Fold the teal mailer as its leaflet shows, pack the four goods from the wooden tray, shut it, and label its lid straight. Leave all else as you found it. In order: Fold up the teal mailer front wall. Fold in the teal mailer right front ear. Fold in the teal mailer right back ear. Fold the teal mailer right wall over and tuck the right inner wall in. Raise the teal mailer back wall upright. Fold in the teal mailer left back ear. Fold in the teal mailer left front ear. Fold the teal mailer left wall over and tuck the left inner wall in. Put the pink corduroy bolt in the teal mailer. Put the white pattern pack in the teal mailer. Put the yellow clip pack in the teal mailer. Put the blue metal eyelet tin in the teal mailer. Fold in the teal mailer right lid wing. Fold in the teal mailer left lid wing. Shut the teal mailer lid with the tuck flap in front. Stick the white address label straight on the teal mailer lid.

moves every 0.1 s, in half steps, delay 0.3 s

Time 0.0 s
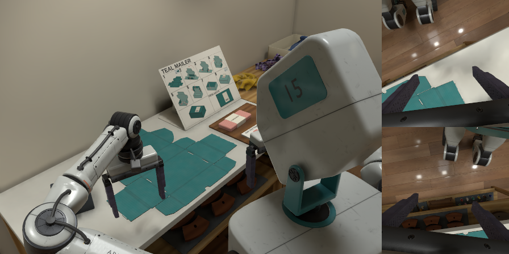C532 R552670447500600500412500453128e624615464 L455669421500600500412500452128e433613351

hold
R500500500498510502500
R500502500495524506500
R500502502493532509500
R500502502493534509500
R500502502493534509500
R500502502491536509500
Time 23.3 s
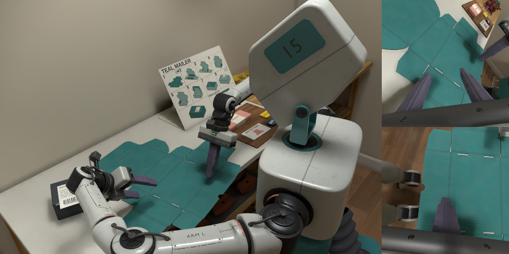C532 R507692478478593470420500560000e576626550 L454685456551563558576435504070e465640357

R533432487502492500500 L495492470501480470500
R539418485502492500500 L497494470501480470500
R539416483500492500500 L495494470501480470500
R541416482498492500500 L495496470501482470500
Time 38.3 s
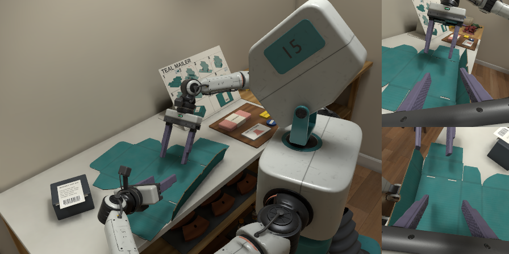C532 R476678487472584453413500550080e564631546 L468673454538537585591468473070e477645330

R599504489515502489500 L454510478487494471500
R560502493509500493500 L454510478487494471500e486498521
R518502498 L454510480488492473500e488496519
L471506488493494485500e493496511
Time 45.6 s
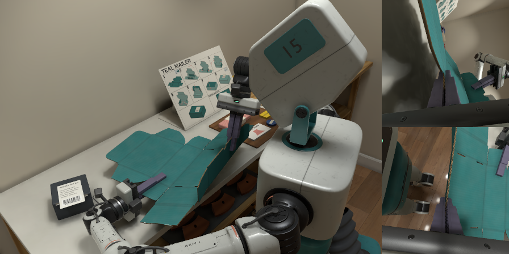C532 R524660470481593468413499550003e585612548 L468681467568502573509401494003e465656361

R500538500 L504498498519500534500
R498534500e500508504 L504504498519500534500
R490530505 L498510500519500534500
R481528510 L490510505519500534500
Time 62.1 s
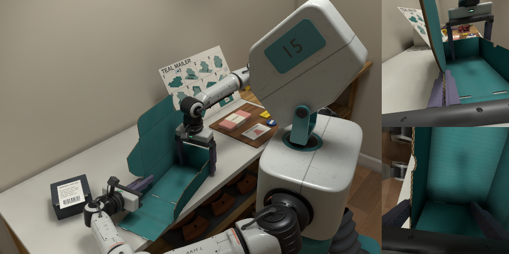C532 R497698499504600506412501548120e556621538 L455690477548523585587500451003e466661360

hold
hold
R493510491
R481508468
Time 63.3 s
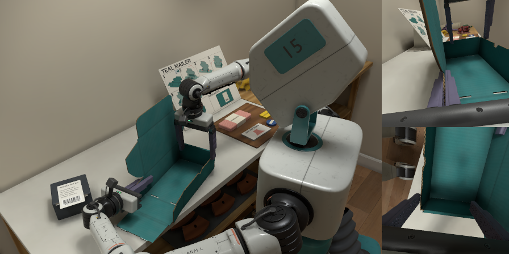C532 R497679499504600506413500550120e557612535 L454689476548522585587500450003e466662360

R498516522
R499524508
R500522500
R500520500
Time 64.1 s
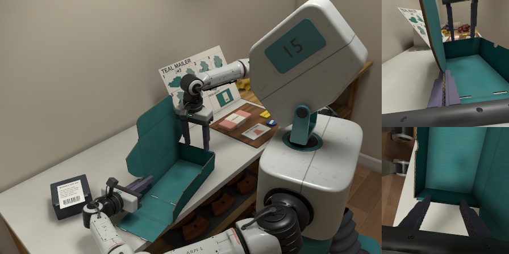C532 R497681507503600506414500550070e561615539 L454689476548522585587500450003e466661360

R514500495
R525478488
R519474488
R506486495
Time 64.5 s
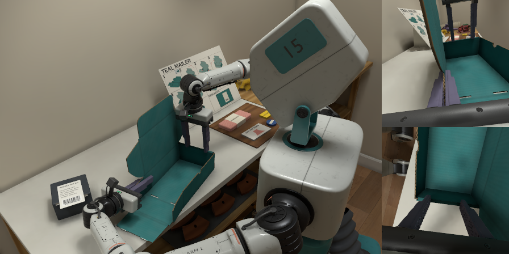C532 R497681507503600506414500550070e560615539 L454689476548522585587501450003e466661360

hold
R498500500
R498500500500492500470
R498500500498456496500e498502500
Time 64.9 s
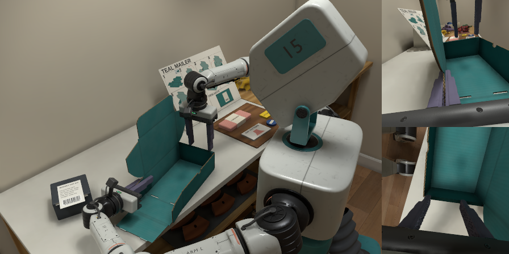C532 R500678505503600506413500550070e563613539 L454689476549522585587500450003e466662360

R500500500495418494500
R500500498495402494500
R500502500497398494500
R498502500497398494500e496512502
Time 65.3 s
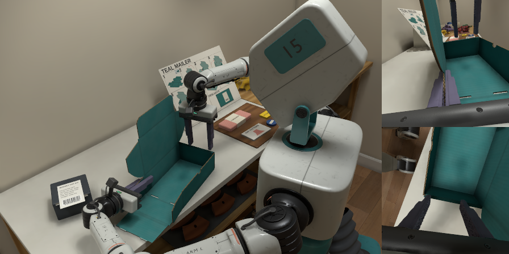C532 R500678505503600506407501537070e562613539 L454689476549522585587500450003e466661360

R500500500497398492500
R500500500497398492500
R498508502495406494500
R491538507494442499500
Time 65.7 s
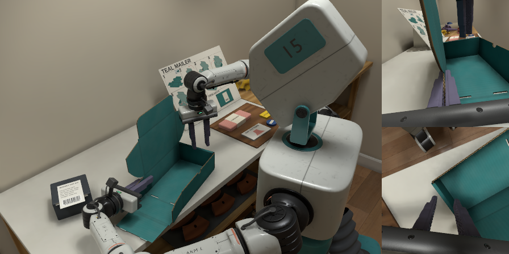C532 R500678505503600506408505462040e562617540 L454689476549522585587500450003e466662360

R483574510494480503500e501536514
R479590510492498505500e501540514
R481582510492500505500
R489550507
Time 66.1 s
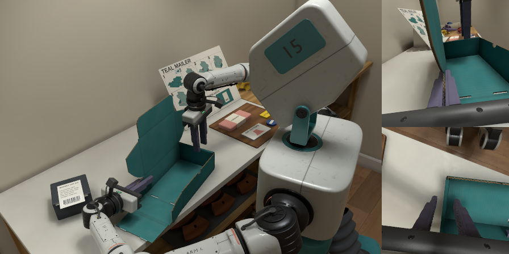C532 R499681506503600505449505414040e561622542 L454689476549522585587500450003e466662360

hold
R498500500
R500500500500500500460
hold
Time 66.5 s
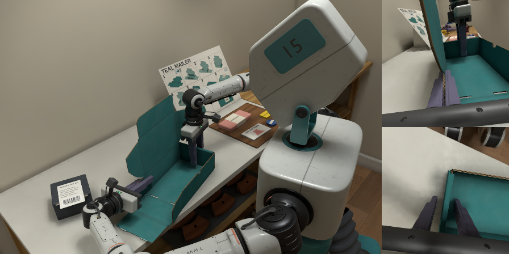C532 R496697508501600500451500413040e561630544 L454689476549522585587500450003e466661360

hold
hold
hold
hold
hold
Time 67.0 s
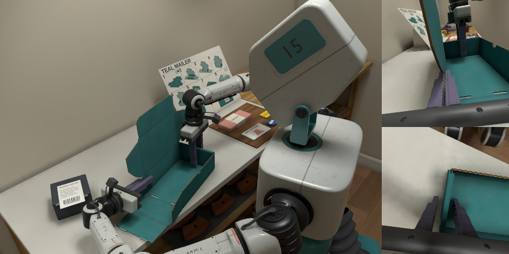C532 R496697508500600500451500413023e561630544 L454689476549522585587500450003e466661360

R498504498
R498506498 L498508498500500500540
L498508498500500500540
L498508498500500500540
L500504498500500500540
L500498500500500500540
hold
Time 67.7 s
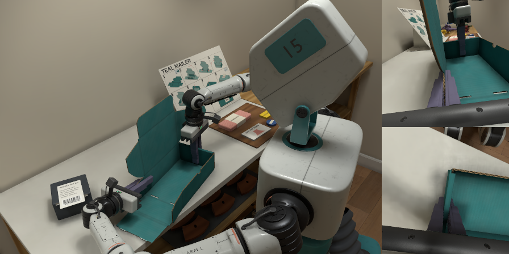C532 R496698508500600500450500413009e561630544 L454690475549523584587500450009e466661360

hold
hold
L495500494
L477504464494498503500
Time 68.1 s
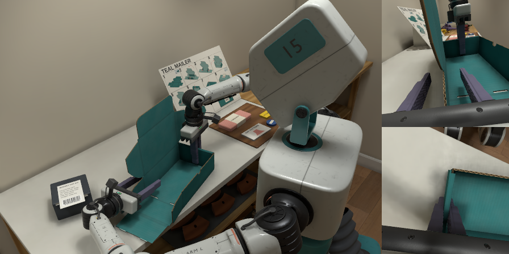C532 R496698508500600500451500413009e561630544 L454690475549523584587500450070e466662360

L456508428487496507500
L444508411483498510500
L444508413483498510500e503470470
L444506429487492507500e502472476
L443506447488486505500
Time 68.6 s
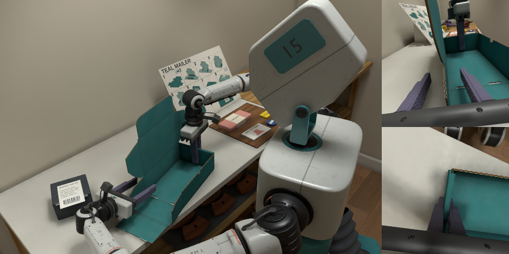C532 R496698508500600500451500413009e561630544 L449691467546528584587500452070e467659355

L438508481492478503500
L441508515498470500500
L472506547500474500500
L503506560500486500500
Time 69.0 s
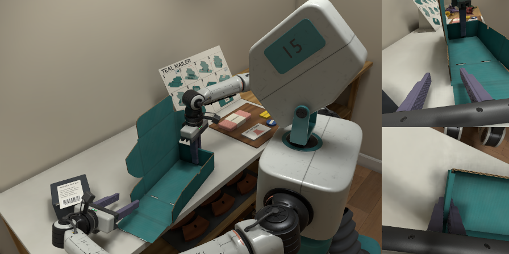C532 R495698507500600500451500413009e561630544 L436692451540539583590500457070e468654349

L524504540500502502500
L533502507500512502500
L537500491500518500500
L541500490500520498500
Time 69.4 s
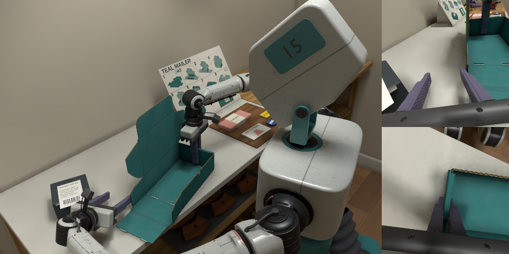C532 R495698507500600500451500413009e561630544 L430694459525540588596500473070e468654350

R500504502500502500500 L556500501504524498500
L574500516506526497500
L571500536510518495500
L557500555511506493500e496514520
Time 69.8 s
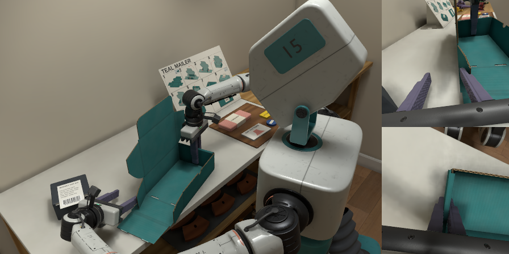C532 R496698507500600500452500413009e561630544 L437694459535541585592500462070e467655351

L545500574508502495500
L535500583506500497500
L519500557
hold
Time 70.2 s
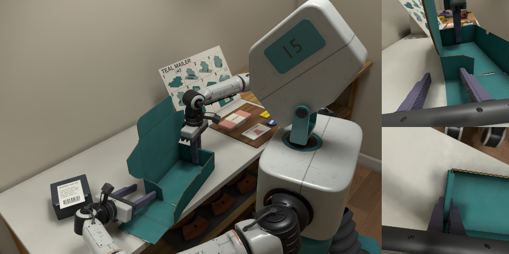C532 R496698507500600500451500413009e561630544 L452694466547533582587500451070e467658354

hold
L498500500500500500460
L498502500500500500460
L498502500500500500460
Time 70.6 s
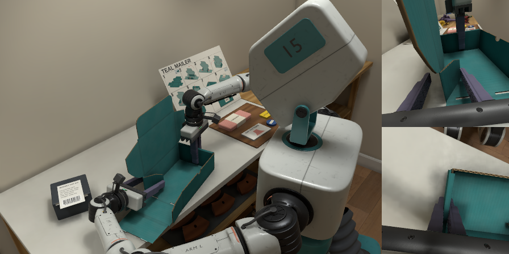C532 R496698508500600500450500413009e561630544 L457694478547531583587500450070e466660361

L498500500500500500460
L498500500500500500466
hold
hold
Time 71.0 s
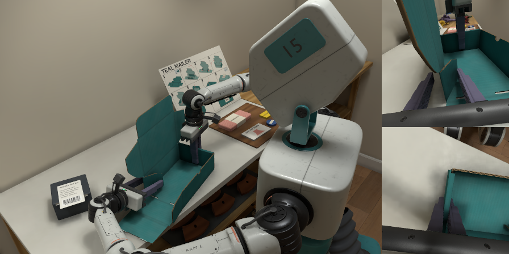C532 R496698508500600500450500413009e561630544 L457694478547531582587500450045e466660361

hold
hold
hold
hold
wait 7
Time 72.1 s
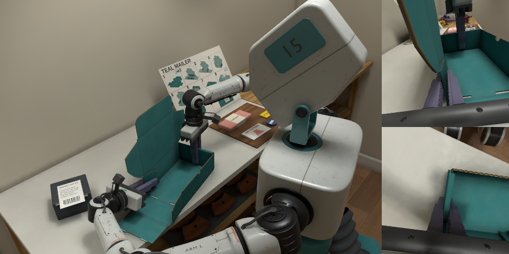C532 R496698508500600500450500413009e561630544 L457694478547531582587500450011e466660361

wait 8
L497500494500500500540
L479502464498500500540
L458502429494498503540
L440496415490496505540
L445492418489496507536e505470463
L489492425490498505500e515472442
L540494426e529484419
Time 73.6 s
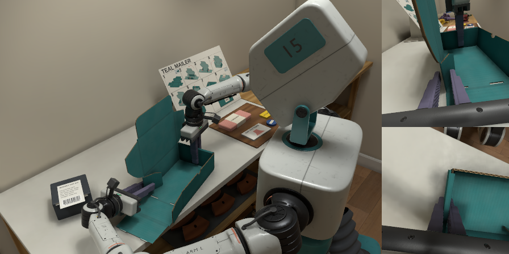C532 R495698508500600500450500413009e561630544 L452694470547533582587500451034e466659357

L562496426498502500500e539486412
L564498428e541488420
L564498428500504500500e546490426
L564496428500504500500e550486429
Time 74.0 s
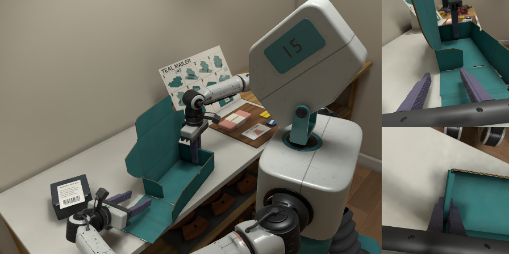C532 R495698508500600500450500413009e561630544 L450693452544540581588500453070e470654343

L569500436
L573504443
L580508449
L581508461
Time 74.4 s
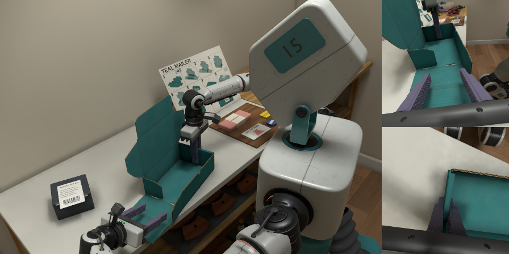C532 R496698508500600500450500413009e561630544 L464692436544540580587501451070e481651325

L570508500
L551506538
L505504552
R497504488 L471500559
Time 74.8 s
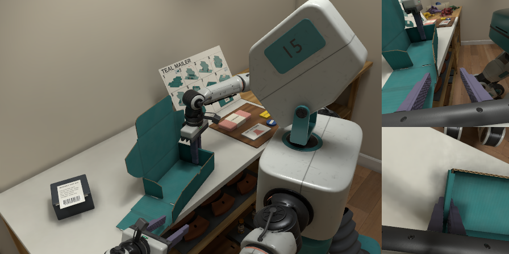C532 R496698508500600500450500413009e561630544 L481693425544540580587501451070e494647312

L451502560502502498500
L464500567506502497500e447516555
L490500573510500495500e456514550
L517500575510498495500
